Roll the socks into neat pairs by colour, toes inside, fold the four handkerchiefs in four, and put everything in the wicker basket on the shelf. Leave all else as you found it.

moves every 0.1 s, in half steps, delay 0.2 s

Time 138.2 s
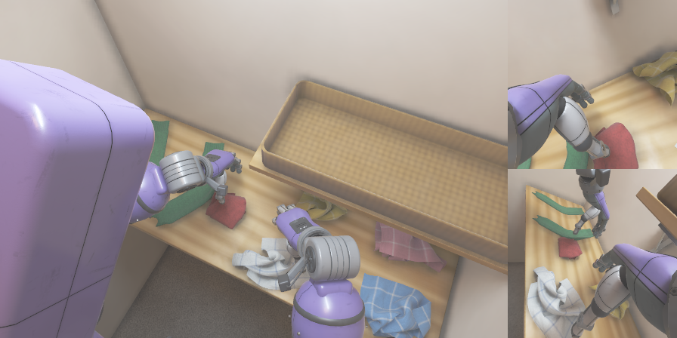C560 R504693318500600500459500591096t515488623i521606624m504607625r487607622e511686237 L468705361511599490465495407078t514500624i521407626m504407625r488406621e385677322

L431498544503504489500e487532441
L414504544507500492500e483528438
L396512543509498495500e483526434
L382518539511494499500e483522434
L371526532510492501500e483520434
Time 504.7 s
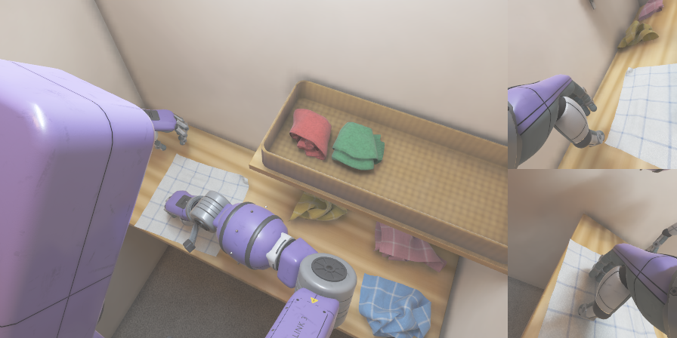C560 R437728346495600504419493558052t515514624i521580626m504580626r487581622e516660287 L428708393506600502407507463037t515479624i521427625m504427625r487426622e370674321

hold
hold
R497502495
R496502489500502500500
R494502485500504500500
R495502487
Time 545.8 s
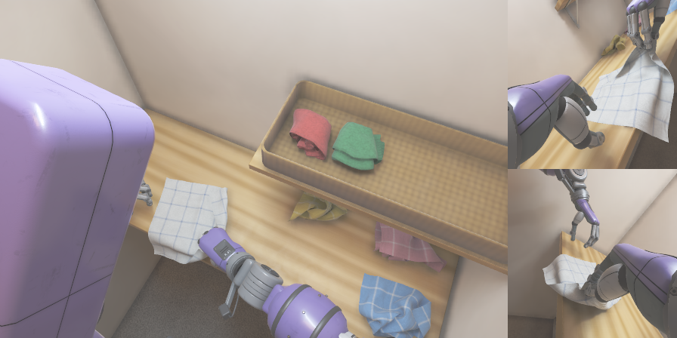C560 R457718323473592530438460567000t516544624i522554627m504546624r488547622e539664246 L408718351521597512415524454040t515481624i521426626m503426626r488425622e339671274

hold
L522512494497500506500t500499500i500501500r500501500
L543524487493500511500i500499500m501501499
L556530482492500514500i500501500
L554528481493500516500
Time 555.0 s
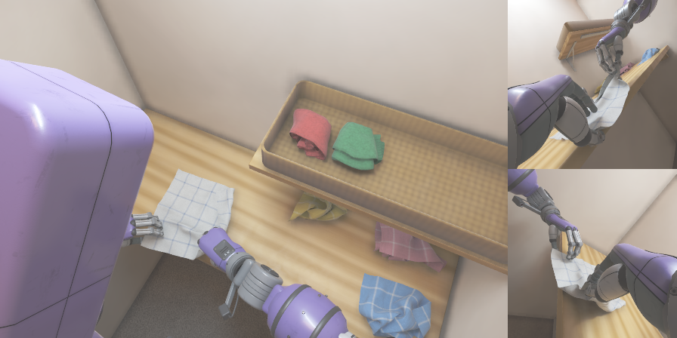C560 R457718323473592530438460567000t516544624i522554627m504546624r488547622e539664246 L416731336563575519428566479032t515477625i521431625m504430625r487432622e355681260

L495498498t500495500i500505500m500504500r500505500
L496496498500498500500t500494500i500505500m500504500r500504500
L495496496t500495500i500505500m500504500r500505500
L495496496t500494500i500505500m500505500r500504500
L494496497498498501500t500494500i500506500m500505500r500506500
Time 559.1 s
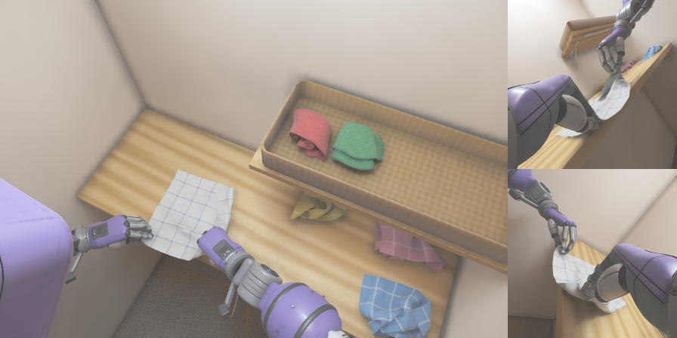C560 R456718323473591530438460567000t516544624i522554627m504546624r488547622e531653244 L413729335561577520427564475000t512459625i517448626m503451625r487453622e350685255

B497500500
R500500504
hold
hold
L500500500
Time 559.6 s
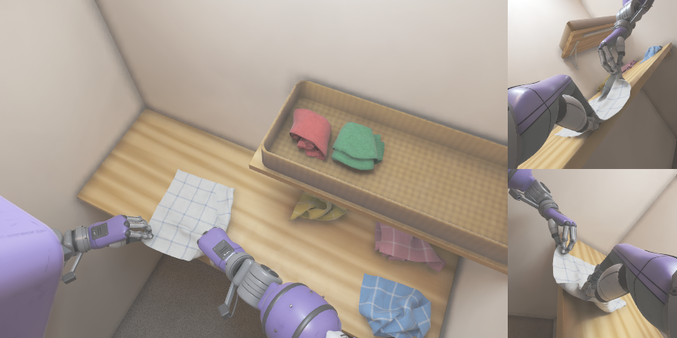C560 R456718323473592530438460567000t516544624i522554627m504546624r488547622e530652244 L413729335561577521427564475000t512459625i517448626m503451625r487453622e349685255

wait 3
Re499508494
Re498514488
Re496520484
Re494524481
Re491532475
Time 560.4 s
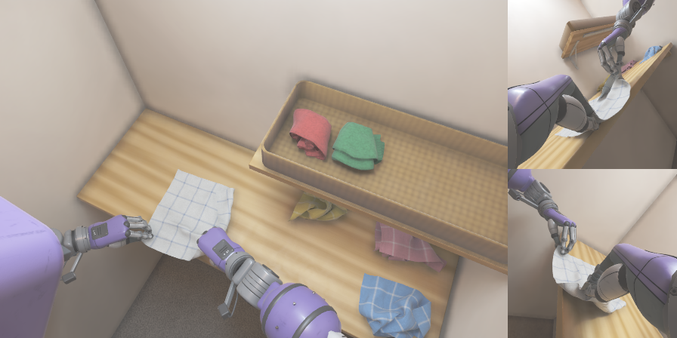C560 R456718323473592530438460567000t516544624i522554627m504546624r488547622e529654242 L413729335561577521427564475000t512459625i517448626m503451625r487453622e349685255

Re486538471
Re479546466
Re472552463
Re465556462
Re458558462
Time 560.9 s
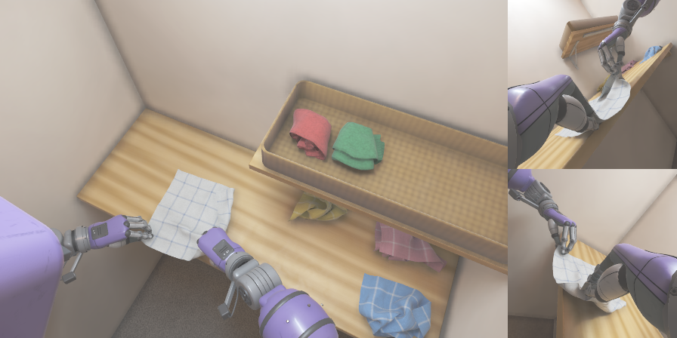C560 R456718323473592530438460567000t516544624i522554627m504546624r488547622e526661236 L413729335561577521427564475000t512459625i517448626m503451625r487453622e349685255

Re449560462
Re442558466
Re434556468
Re428552474
Re418550477
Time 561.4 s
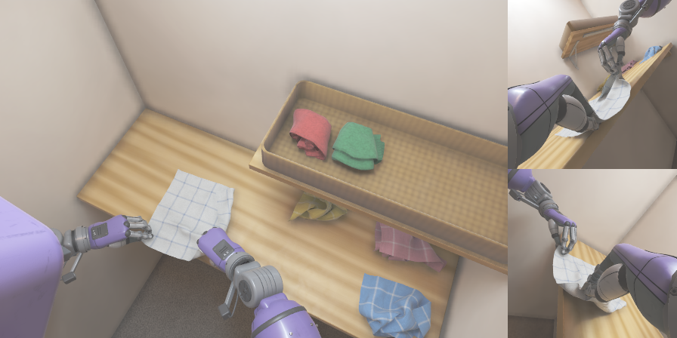C560 R456718323473592530437460567000t516544624i522554627m504546624r488547622e515676227 L413729335561577521427564475000t512459625i517448626m503451625r487453622e349685255

Re412544483
Re428532490
hold
hold
hold
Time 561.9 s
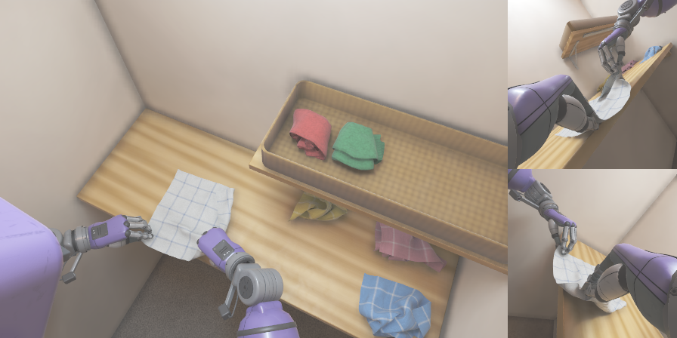C560 R456718323473591530438459567000t516544624i522554627m504546624r488547622e496687222 L413729335561577521427564475000t512459625i517448626m503451625r487453622e349685255

hold
hold
R510492494503504501500 L508478502500502500500
R523486487505508504500 L515454506500504500500
R527482483506510506500 L519440505500504500500
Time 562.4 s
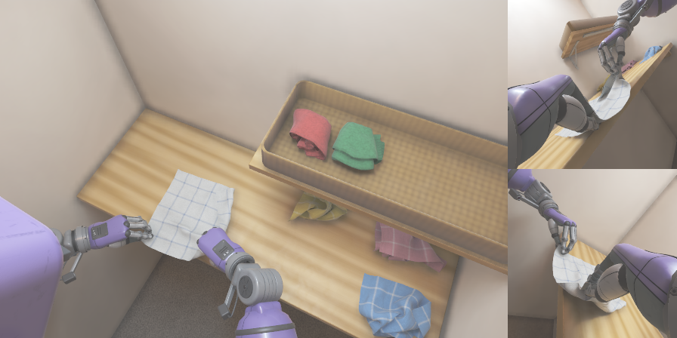C560 R457718323473591531438459567000t516544624i522554627m504546624r488547622e495688221 L414728335561577520427564476000t512459625i517448626m503451625r487453622e349685255

R529480482506510506500 L520440507500504500500
R532466484508512507500 L527438508500506500500
R538452486512512509500e508498461 L534434508499508503500
R541442486515512510500m501490494e507498464 L540432505499506503500
R543440487515512510500 L540432505499506503500
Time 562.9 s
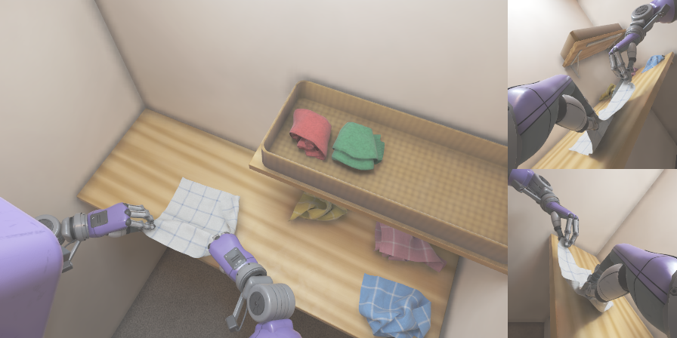C560 R464711319472588538447452570000t516544624i522554627m504546624r488547622e497687214 L419713336561577517426564479000t512459625i517448626m503451625r487453622e345683258

R542442485515512510500 L540430505499506503500
R542440488515512510500 L538428506499506503500
R536436491510510506500 L534430504500506500500
R533430493504508503500 L531426503500506500500
R532428496 L531428501500504500500
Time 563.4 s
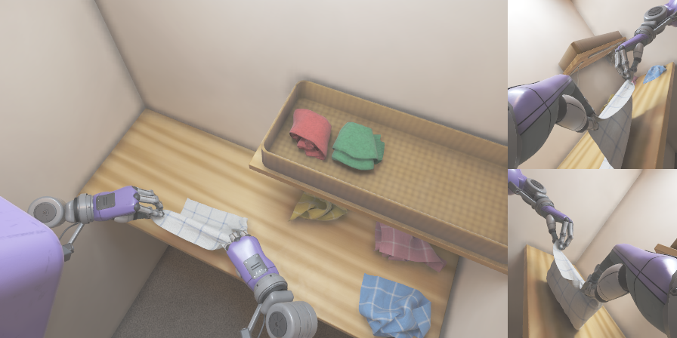C560 R475694316469579553459439568000t517544624i522554627m505546624r488547622e501686204 L430694338560579513423561483000t512459625i517448626m503450625r487453622e342679269

R533426497500504500500 L529426502500504500500
R532428496500504500500e526488513 L529428502500504500500
R529430495500504500500 L526430501502504499500
R520454495 L518454499
hold
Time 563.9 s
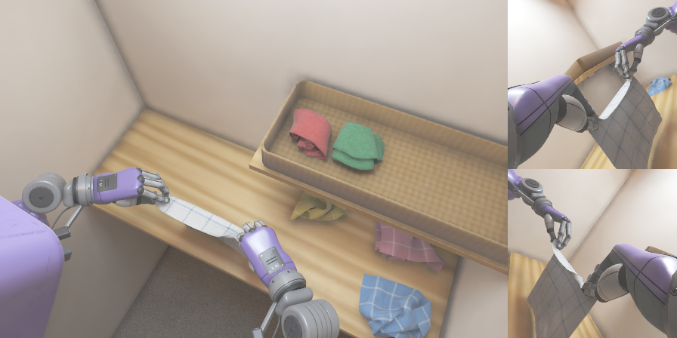C560 R483675315471579554462439569000t517544624i522554627m505546624r488547622e508682206 L437676338560579511422561486000t512459625i517448626m503450625r487453622e343676280

hold
hold
hold
hold
hold
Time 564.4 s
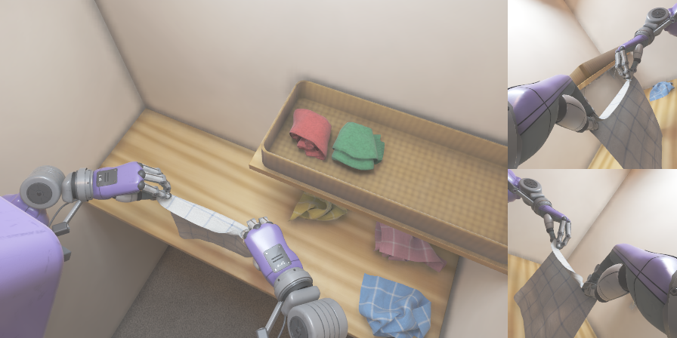C560 R484673315472579554462439569000t517544624i522554627m505546624r488547622e509682207 L438673338560579511422561486000t512459625i517448626m503450625r487453622e343675281

R500500500
hold
hold
hold
hold
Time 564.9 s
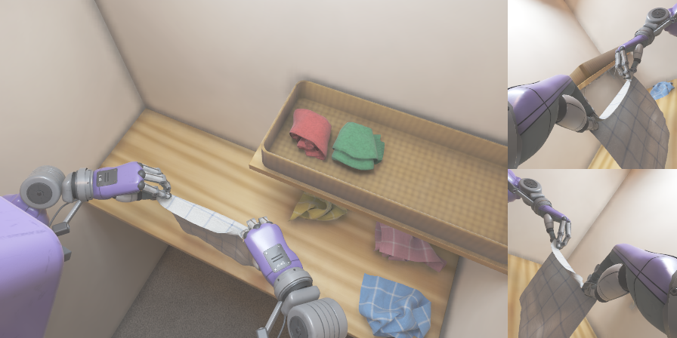C560 R484673315472579554462439569000t517544624i522554627m505546624r488547622e509682207 L438673338560579511422561486000t512459625i517448626m503450625r487453622e343676281

hold
hold
hold
hold
hold
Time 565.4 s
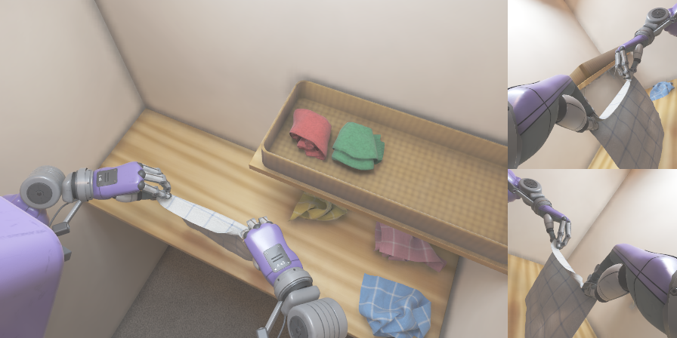C560 R484673315472579554462439569000t517544624i522554627m505546624r488547622e509682207 L438673338560579511422561486000t512459625i517448626m503450625r487453622e343676281

hold
hold
hold
hold
hold
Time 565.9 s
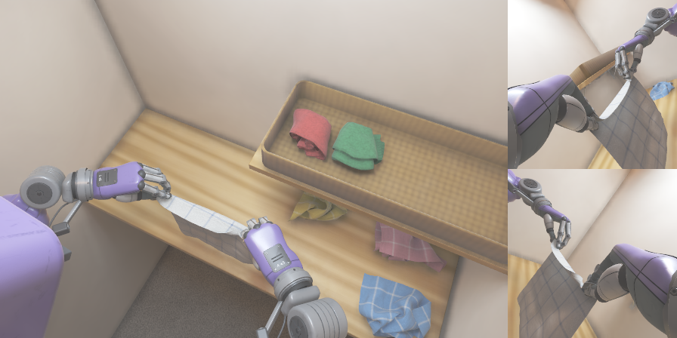C560 R484673315472579554462439569000t517544624i522554627m505546624r488547622e509682207 L438673338560579511422561486000t512459625i517448626m503450625r487453622e343676281

hold
hold
hold
hold
hold
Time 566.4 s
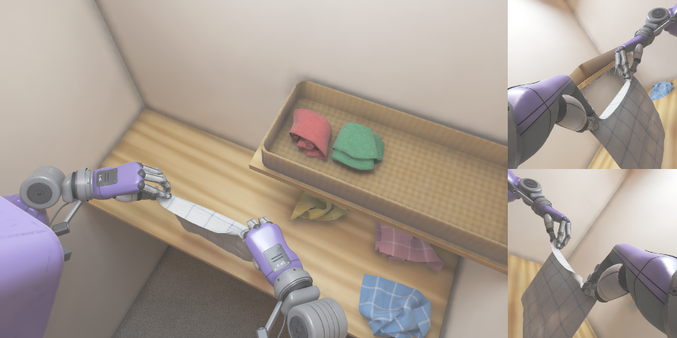C560 R484673315472579554462439569000t517544624i522554627m505546624r488547622e509682207 L438673338560579511422561486000t512459625i517448626m503450625r487453622e343676281

hold
hold
hold
hold
hold
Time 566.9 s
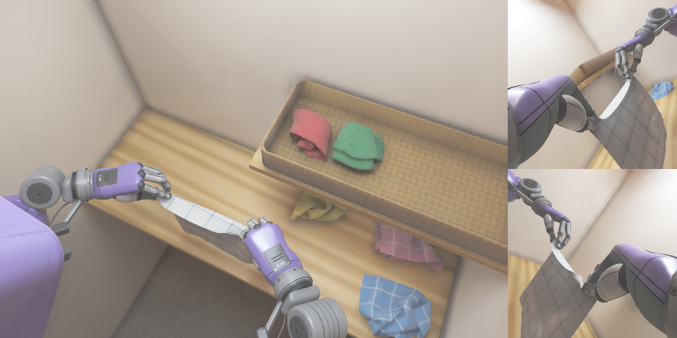C560 R484673315472579554462439569000t517544624i522554627m505546624r488547622e509682207 L438673338560579511422561486000t512459625i517448626m503450625r487453622e343676281

hold
hold
hold
hold
hold
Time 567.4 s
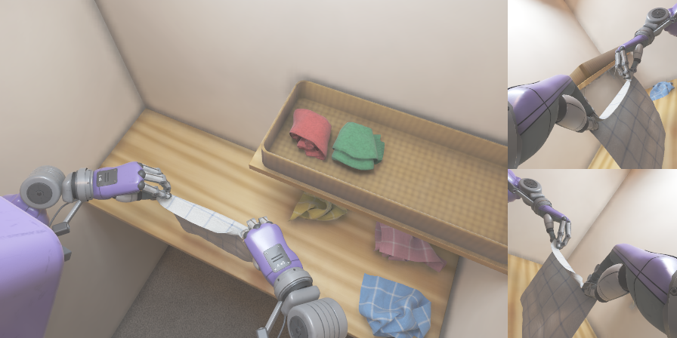C560 R484673315472579554462439569000t517544624i522554627m505546624r488547622e509682207 L438673338560579511422561486000t512459625i517448626m503450625r487453622e343676281

R489502481 L492502482
R481504462 L483504461
R474506450 L478506448
R474506450 L478506448
R477514460 L481514458
R481520467 L483520466
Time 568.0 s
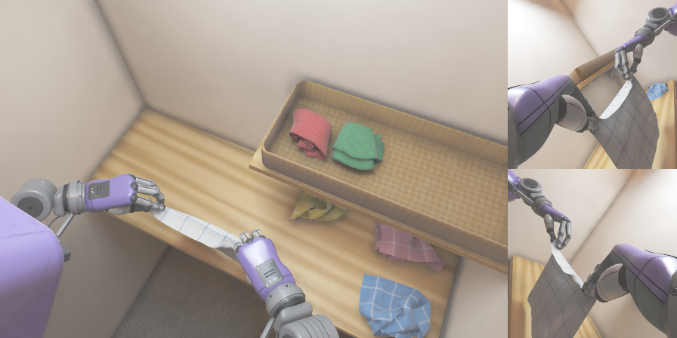C560 R480674308472579554462439569000t517544624i522554627m505546624r488547622e508682201 L435674330560579511422561486000t512459625i517448626m503450625r487453622e339675276

R486526471 L486524471
R489526472e477500460 L486528471
R491538480 L491538480
R495550491 L495548491
R498558497 L499558498
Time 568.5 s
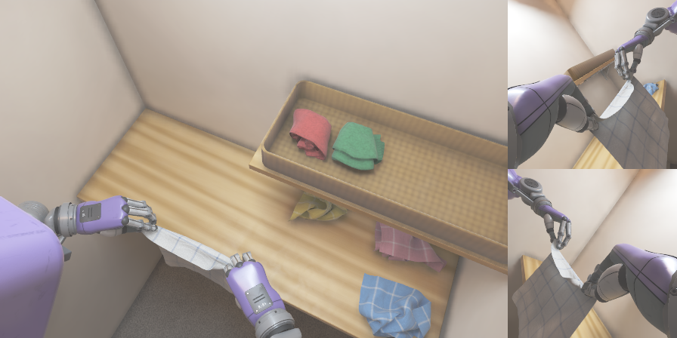C560 R476681299472579554462439569000t517544624i522554627m505546624r488547622e502682188 L431681321560579512422562486000t512459625i517448626m503450625r487453622e334675263

R502554499 L500554500
R506538510 L506540510498500501500
R512520525 L511522524
R515512535 L517514534
R517512534 L517512534
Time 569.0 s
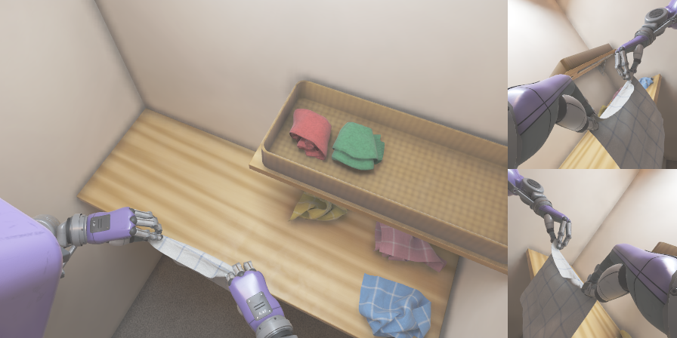C560 R476692300472579554462439569000t517544624i522554627m505546624r488547622e500682185 L431692322560579511422561486000t512459625i517448626m503450625r487453622e337677260

R516510532498502501500 L516508532
R516508532497504499500 L514506533499498503500
R516506532 L514506533500496504500
R516504532497504499500 L516506532
R516506532497504499500 L516506532499496503500
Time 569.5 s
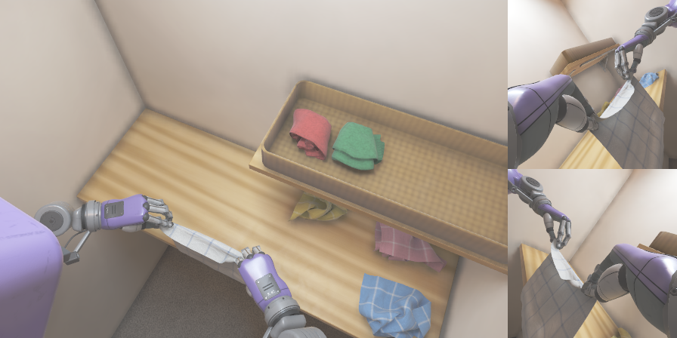C560 R480694309472580554463440571000t517544624i522554627m505546624r488547622e502684194 L436695331559580511422560485000t512459625i517448626m503450625r487453622e342680267

R516506532496504497500 L516506532499496503500
R516508532496504497500e495508532 L516508532500496504500
R515512531496504497500 L515512531500496504500
R514514529497506499500 L514514529499494503500
R514514529499506498500 L514514529499494503500
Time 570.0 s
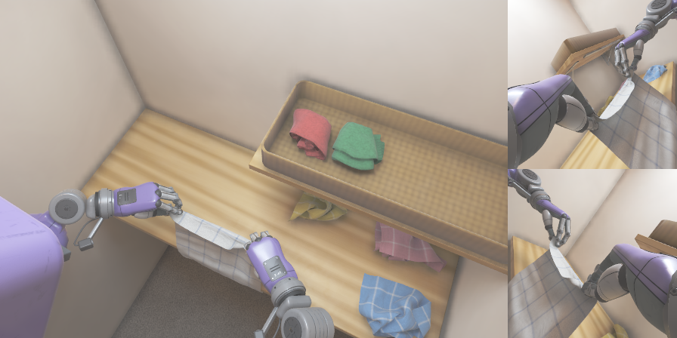C560 R485697318475582552464443574000t517544624i522554627m505546624r488547622e502685204 L440697340556582512420557482000t512459625i517448626m503450625r487453622e348681275

R514514529499506498500 L514514529499494503500
R514514529497504499500 L514512529500494504500
R511516524496504497500 L512516521
R508516518496504497500 L510518517499496503500
R506516515497504499500 L506518515499496503500
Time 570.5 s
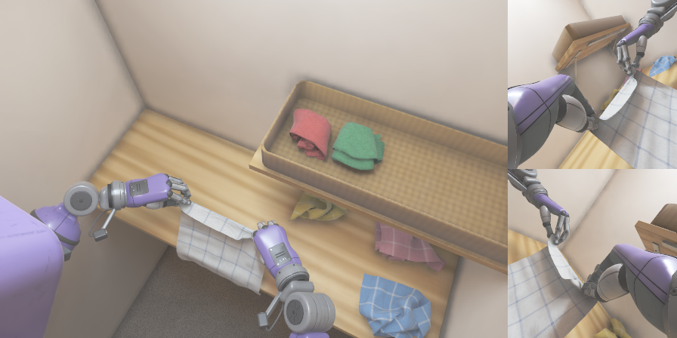C560 R488700324478583551467444576000t517544624i522554627m505546624r488547622e502686209 L443700346553583514420555478000t512459625i517448626m503450625r487453622e352681279

R508516514497504499500 L506516515500496504500
R508518514497504499500 L506518515
R507518512496504497500 L508516514499496503500
R504510507
hold
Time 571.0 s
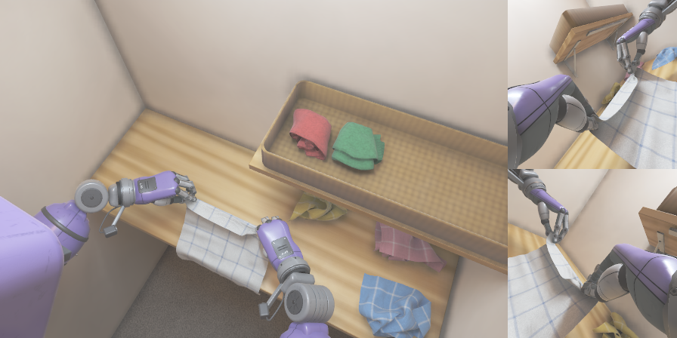C560 R490705328480585550469447579000t517544624i522554627m505546624r488547622e501686213 L445705350551585515419553476000t512459625i517448626m503450625r487453622e356682281

R500500500
hold
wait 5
R505500509 L503502510
R510500517500502500500 L509502520
R512500525 L512502525499498503500
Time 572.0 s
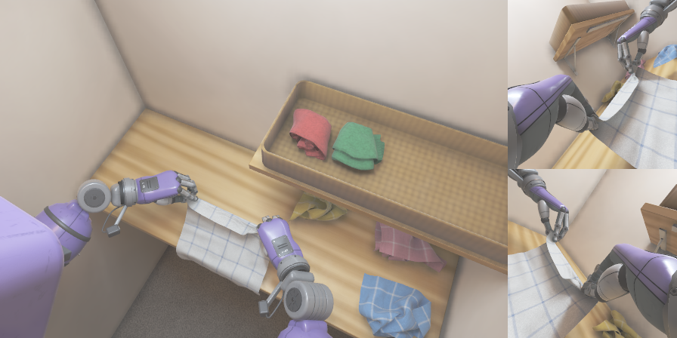C560 R490706329482585549469448579000t517544624i522554627m505546624r488547622e501686215 L445706351550585516419553475000t512459625i517448626m503450625r487453622e357682282

R512502525497502499500 L512500525
R514502524 L511500524499498503500
R512500521 L510502522
R507500512500502500500 L506500515
R503500505
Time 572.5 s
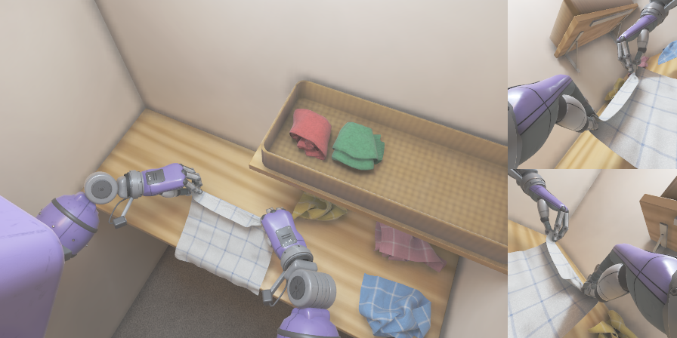C560 R493706335482586548470449580000t517544624i522554627m505546624r488547622e502685221 L448706357549586515418551474000t512459625i517448626m503450625r487453622e361681287

hold
L499500498
hold
hold
hold
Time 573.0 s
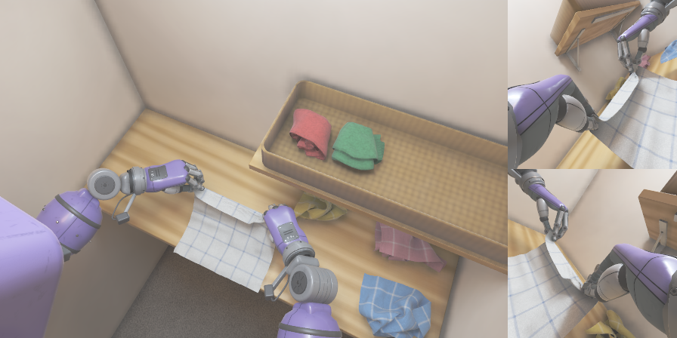C560 R494706336483586549470448580000t517544624i522554627m505546624r488547622e502685222 L449706358549586515418551474000t512459625i517448626m503450625r487453622e362681288

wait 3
R501508497499498498500 L498508497501496502500
R500518496497494499500 L495518491499494503500
R500522496497494499500 L493524488499492503500
R499522494497494499500 L491522489499494503500
R495522482496496497500 L489520481499496503500
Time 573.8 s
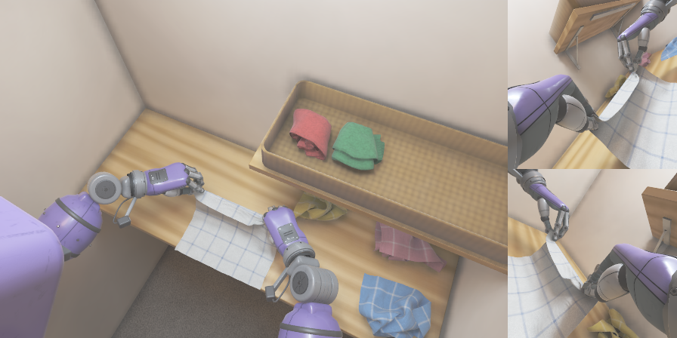C560 R494708336482586547468449580000t517545624i522554627m505546624r488547622e502685222 L448709357548586517418550471000t512459625i517448626m503450625r487453622e362682286

R491522471496498497500 L486520471497498504500
R487520464496500497500 L485522465498500505500
R485518465496500497500 L482520464498500505500
R484522463495500498500 L483522461498500505500
R485524460492500498500 L483524461498500505500e483506466
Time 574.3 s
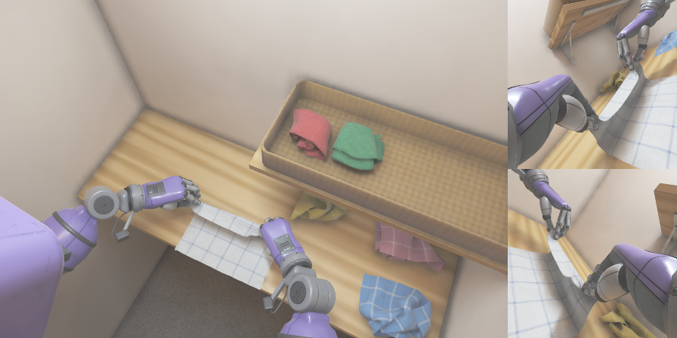C560 R491714330482588544465452581000t517545624i522554627m505546624r488547622e502685218 L445714350544588517418547469000t512459625i517448626m503450626r487453622e358683281

R483526457492500498500 L481526458498500508500
R483524457494500497500e484506463 L481524458498500508500
R486524462494500497500 L484522463497500506500
R488522470494500497500 L486522471497500506500
R489522472494500497500 L487524473498500508500
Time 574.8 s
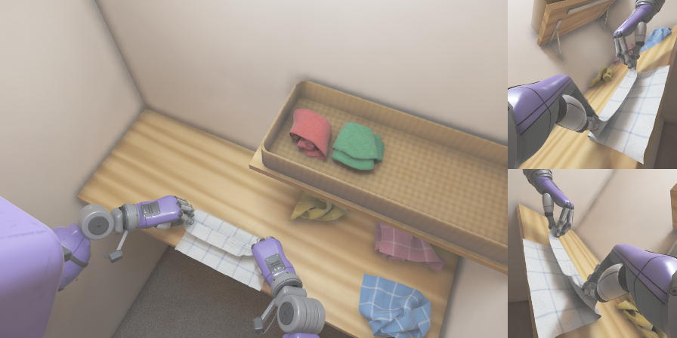C560 R487720319484591539464458583000t517545624i522554627m505546624r488547622e499687209 L441720340539591515415542468000t512459625i517448626m503450626r487453622e353684272

R490520474494500497500 L488522475498500508500
R492518477494500497500 L490518478497500506500
R495514482494500497500 L491514484498500505500
R495512487495500498500 L492512486498500505500
R496510489495500498500 L493512488498500505500
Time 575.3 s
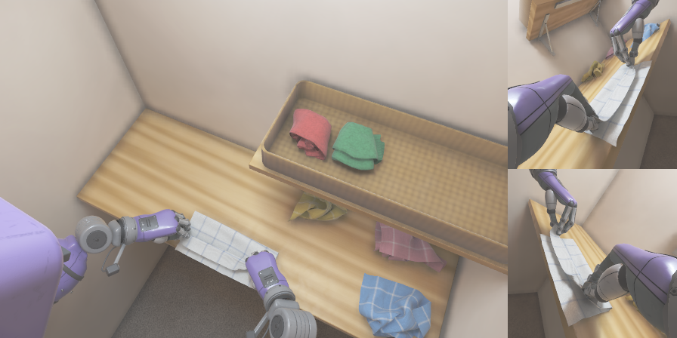C560 R484726312487593534463464586000t517545624i522554627m505547624r488547622e497687203 L438726333534593513413536467000t512459625i517448626m503450626r487453622e351684267

R498506492
R500502496 L496502497
L498500501
hold
hold
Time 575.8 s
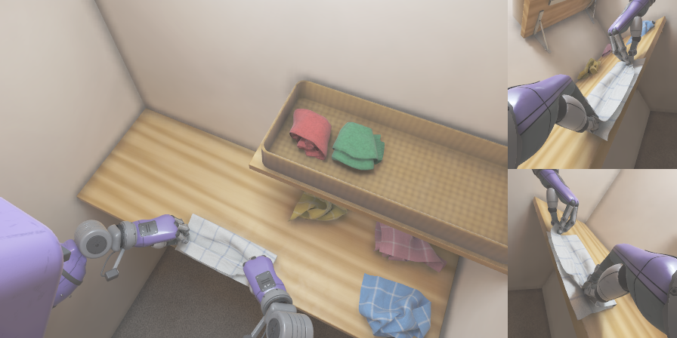C560 R483727310487594531463466586000t517545624i522554627m505547624r488547622e496687202 L437727331532594512412534467000t512459625i517448626m503450626r487453622e350684266

R510482513503502501500 L504482516501500497500
R516464528508502502500 L510464531503500494500
R519452538511500503500 L515452542504500491500
R519452538509500504500 L515454542504500491500
R521458541509500504500 L517458546504498491500
R522462547509500504500 L518462552504498491500
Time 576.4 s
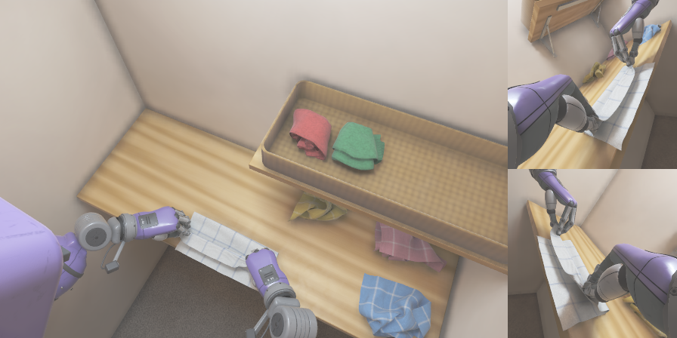C560 R485722315486592535464462585000t517545624i522554627m505547624r488547622e498687205 L439722336535593513413538468000t512459625i517448626m503450626r487453622e351684269

R523468549509500504500 L520468553504500491500e529500534
R523468549509500504500 L520470553504500491500
R521480546 L517482546
R518494540 L515494540
R517502539 L514502538
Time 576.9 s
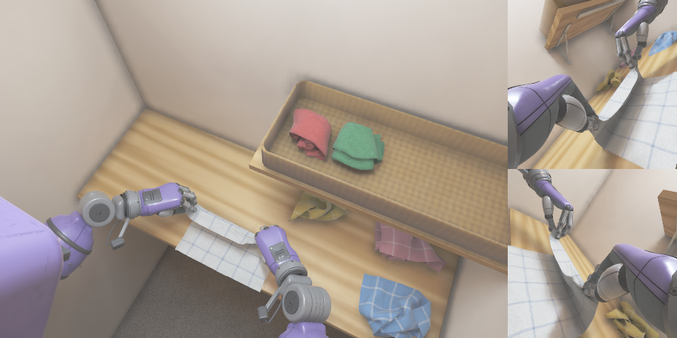C560 R490712327482589543465454581000t517545624i522554627m505546624r488547622e502685216 L445712349543589516417546469000t512459625i517448626m503450626r487453622e358683280

R518504536 L514504538
R514510529 L512512530
R509520520 L510518522
R507524517 L507522517
R507524512 L503522514
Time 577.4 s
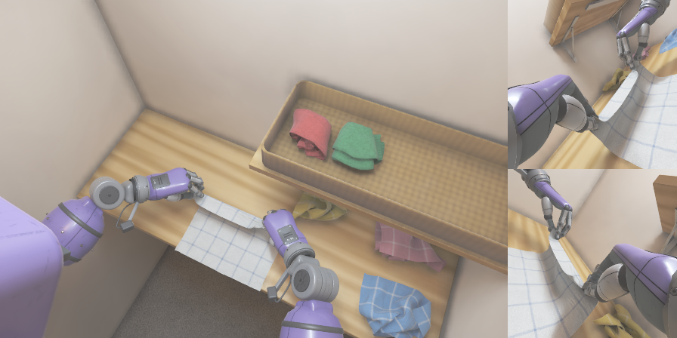C560 R494713335482589543465454581000t517545624i522554627m505546624r488547622e503684223 L448713357543589516417546469000t512459625i517448626m503450626r487453622e363683285

R501518502 L498522501
R495516487 L493516488
R492514477 L490514478
R492514474e488510475 L489512476
R488512470499500498500 L486512471498500501500
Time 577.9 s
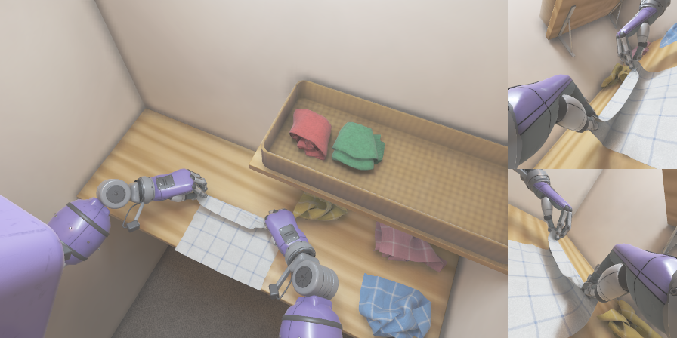C560 R494719336482589543465453581000t517545624i522554627m505546624r488547622e502684224 L448719358543589517417547469000t512459625i517448626m503450626r487453622e364684284

R483510461497500499500 L481510462497500504500
R482508455496500497500 L480508456498500505500
R482508455495500498500 L482508455498500505500
R483508457494500497500 L481510458498500505500
R484510459494500497500 L481510458497500506500
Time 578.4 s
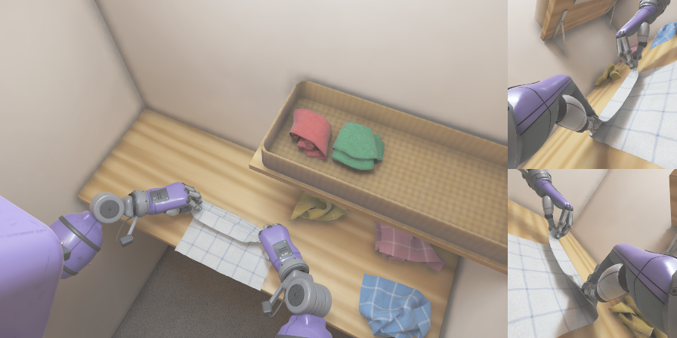C560 R490721328483589542465455582000t517545624i522554627m505546624r488547622e500686216 L445721350542590516416545468000t512459625i517448626m503450626r487453622e359684278

R484510459494500497500 L482510460497500506500
R484510459492500498500 L482510460498500508500
R486510467 L486510467
R491510475495500498500 L488510475498500505500
R493510479495500498500 L490510478497500506500
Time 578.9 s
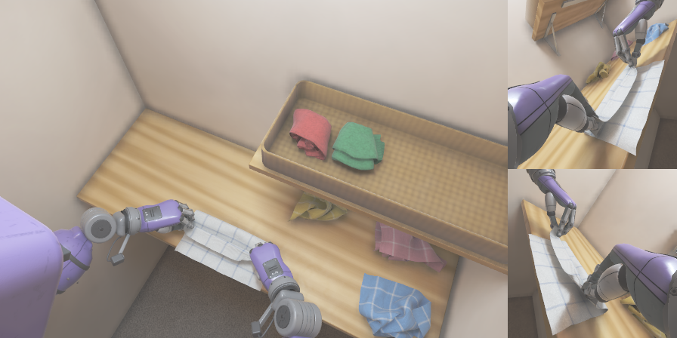C560 R485724316485592536464461585000t517545624i522554627m505547624r488547622e498687205 L440724338536592514414539467000t512459625i517448626m503450626r487453622e352684270

R494508481495500498500 L489508481
R493510479494500497500 L491508480498500505500
R494508481 L490508483498500505500
R498504488 L493506488
hold
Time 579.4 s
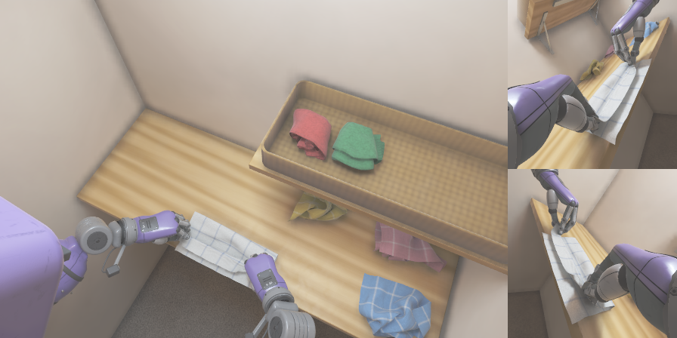C560 R483726311486594533463465586000t517545624i522554627m505547624r488547622e497687202 L438726333533593513413535467000t512459625i517448626m503449626r487453622e350684267

R502500499
L498500501
R504498503 L499498503e505504497
R511482519503500501500 L505482518501500497500
R519464538506500503500 L512466534503500494500
R524454546508500502500 L516456544504500491500
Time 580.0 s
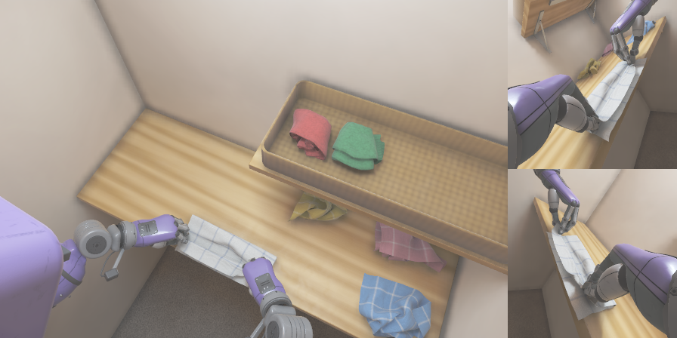C560 R482727310487594532463466586000t517545624i522554627m505547624r488547622e496687201 L437727331532594512412534467000t512459625i517448626m503449626r487453622e350684266

R525456548509500504500 L517456546504500491500
R525462548509502504500e508498539 L518460547504500491500
R526466550509502504500e506498543 L518468552504500491500
R524472551509500504500 L519472554504500491500
R524476551508500502500 L520476553504498491500
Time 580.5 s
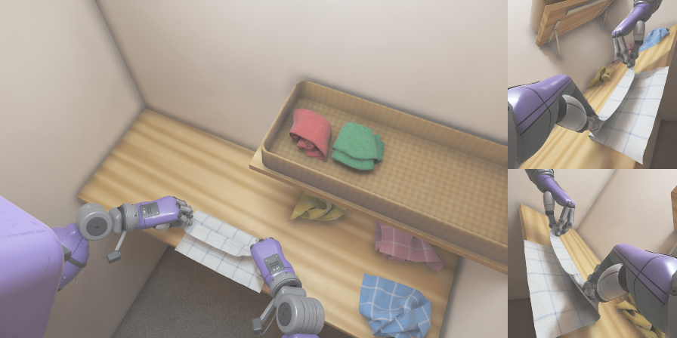C560 R487717320484591538465459584000t517545624i522554627m505546624r488547622e500687209 L441717341538591514415541468000t512459625i517448626m503449626r487453622e353684273

R521490546505500502500 L519492547
R519506542 L517508543
R518518540 L516516541500500500500
R517520539 L514518538
R510520517 L505520518
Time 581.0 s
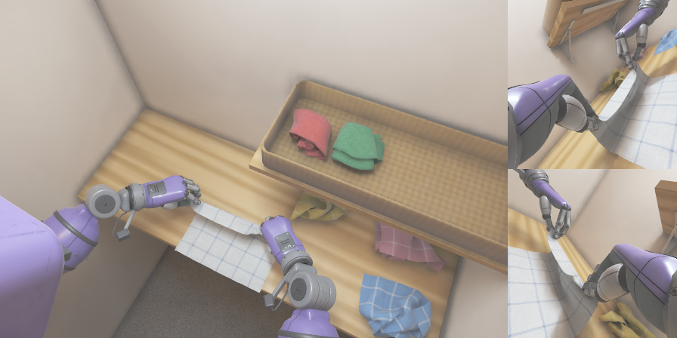C560 R493714333482589543465454582000t517545624i522554627m505546624r488547622e502685222 L447715354543589516417547469000t512459625i517448626m503450626r487453622e361683283

R500520496 L498522497
R494522481 L492522482
R492520477 L490520478
R491518473 L487518473
R488516466497500499500 L485516469499500503500
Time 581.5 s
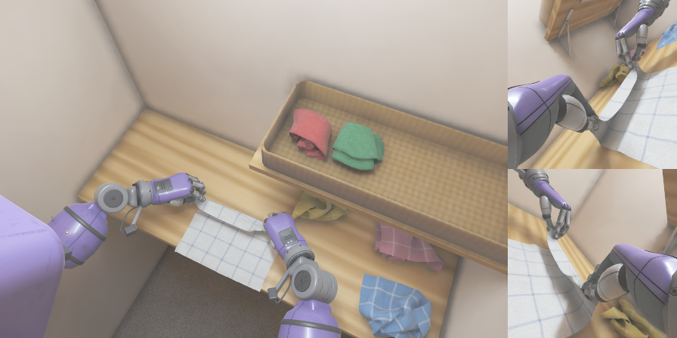C560 R493719334482589543465454582000t517545624i522554627m505546624r488547622e501685222 L447720355544589516417546469000t512459625i517448626m503450626r487453622e362684282

R486516462496500497500 L483516461498500505500
R484514463494500497500 L483514461498500505500
R484514463494500497500 L484514463497500506500
R485514465494500497500 L484514468497500506500
R487516464494500497500 L483514466498500508500
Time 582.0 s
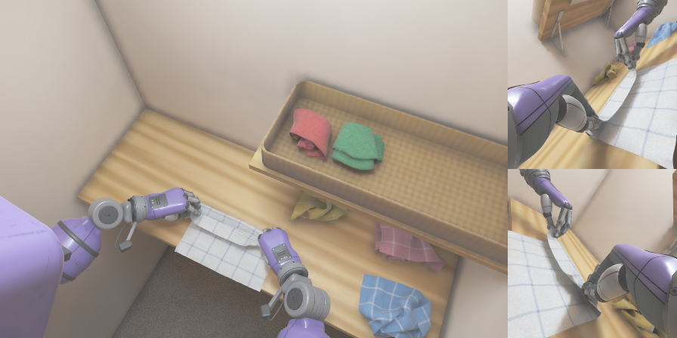C560 R490723326484590540465457583000t517545624i522554627m505546624r488547622e499687214 L444724346541590516416544468000t512459625i517448626m503450626r487453622e357685275

R487514464492500498500 L483514466498500508500e486502471
R488512470 L486512471
R492508477495500498500 L490510478498500505500
R494510481495500498500 L492508482497500506500
R495508482494500497500 L492508482497500506500
